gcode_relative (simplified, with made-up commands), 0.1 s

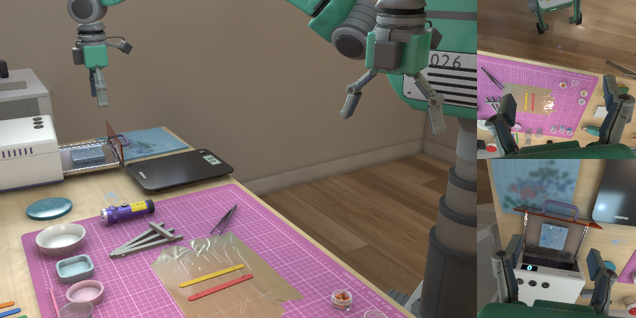R 359 -803 160, 0 0 -100, 48 88 0, 94. L 396 -65 244, 0 0 -100, 0 100 0, 116. Base. Camera 1070 179 472, -73 -57 -38, -61 79 -1

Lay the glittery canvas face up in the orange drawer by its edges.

T1 G91 G1 X0.0 Y0.6 Z0.8
